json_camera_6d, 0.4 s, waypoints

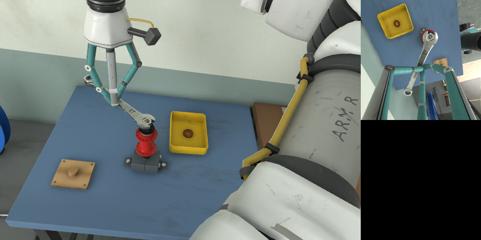R -140 -45 565, -11 69 72, -75 42 -52, 0, tips 0 1 191, 5 5 199, -1 6 199. Camera 554, 11 -69 -71
{"arm": {"position": [-0.140, -0.045, 0.565], "rotation": [0.657, 0.588, -0.471, -0.746, 0.421, -0.516], "gripper": 0.000, "thumb": [0.000, 0.001, 0.191], "index": [0.005, 0.005, 0.199], "middle": [-0.001, 0.006, 0.199]}}

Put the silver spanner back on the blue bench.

{"arm": {"position": [-0.134, -0.048, 0.571], "rotation": [0.654, 0.592, -0.472, -0.750, 0.426, -0.506], "gripper": 0.000, "thumb": [0.000, -0.009, 0.199], "index": [0.005, 0.003, 0.200], "middle": [-0.002, 0.001, 0.199]}}
